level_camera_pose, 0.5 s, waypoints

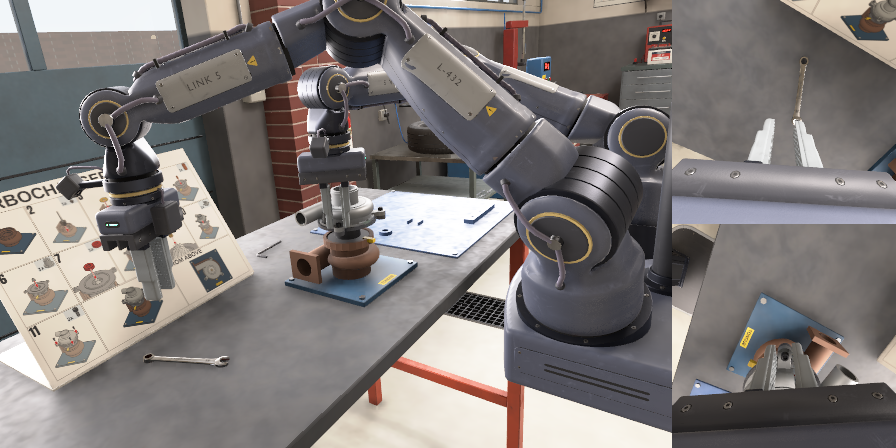R -22 258 792, 0 100 0, -100 0 8, 17. L -264 256 579, 0 100 1, 21 -1 98, 22. Base. Camera 394, -3 32 95, 100 10 0
R494564448500600500400500508017 L434564395500600501521499598022 B500500500

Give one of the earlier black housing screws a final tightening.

R494564448500600500404500529000
